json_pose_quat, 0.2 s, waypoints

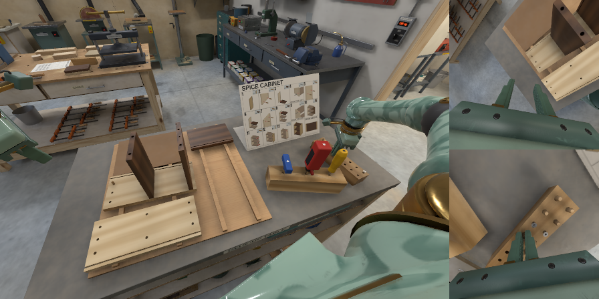R 320 -709 921, 0 -1 -100, 72 -70 1, 6. L 546 183 1186, 38 0 -92, -85 -40 -35, 40. Base. Head -30 45. Camera 112 -41 1453, 61 -35 -71, -50 -87 0
{"right": {"position": [0.320, -0.709, 0.921], "rotation": [0.005, 0.921, 0.390, -0.001], "gripper": 0.006}, "left": {"position": [0.546, 0.183, 1.186], "rotation": [0.104, -0.822, 0.535, -0.164], "gripper": 0.040}, "base": [0.000, 0.000, 0.000], "head": [-0.525, 0.786]}

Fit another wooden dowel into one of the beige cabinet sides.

{"right": {"position": [0.320, -0.709, 0.928], "gripper": 0.000}, "head": [-0.522, 0.785]}
